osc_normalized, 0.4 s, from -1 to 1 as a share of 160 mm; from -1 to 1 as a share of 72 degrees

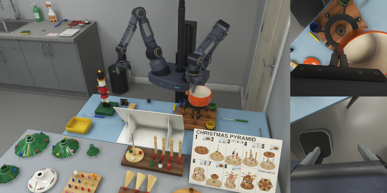R 271 -379 891, 0 0 -100, 0 -100 0, 110. L 417 279 1001, 0 -1 -100, 49 87 -1, 5. Base. Camera 1690 723 1902, -69 -44 -58, -50 86 -6

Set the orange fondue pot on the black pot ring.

[-0.001, -0.002, -0.001, 0.000, 0.000, 0.000, -1.00, -0.338, -0.193, -0.168, 0.002, -0.002, 0.008, 0.99, 0.000, 0.000, 0.000]
